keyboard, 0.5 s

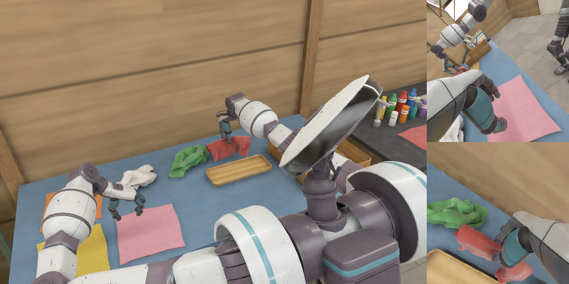R 31 964 1503, 8 98 -18, -37 20 91, 10, tips 21 40 154, 30 71 155, 5 72 154. L -373 943 957, -3 100 8, -92 0 -39, 56, tips 21 -20 154, 30 -96 154, 6 -96 155. Base. Camera 1898, -2 55 84, 100 4 0

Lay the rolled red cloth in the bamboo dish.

R> a3 f22 w7 x10 L> x1
